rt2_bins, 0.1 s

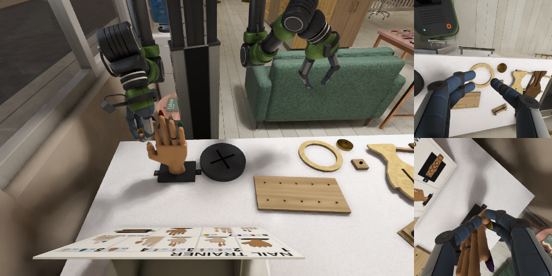R 477 -278 212, -1 -19 -98, -88 -46 10, 3, tips 0 -9 144, 12 11 146, -12 12 146. L 424 306 251, 6 20 -98, 26 94 21, 26, tips 0 22 145, 12 -21 147, -12 -21 147. Camera 920 -194 584, -70 16 -69, 26 97 -3

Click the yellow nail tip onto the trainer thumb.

0 125 129 125 135 128 116 255 128 128 128 128 128 128 128 128 128 128 128 128 128 128 128 202 128 128 128 128 128 128 128 128 128
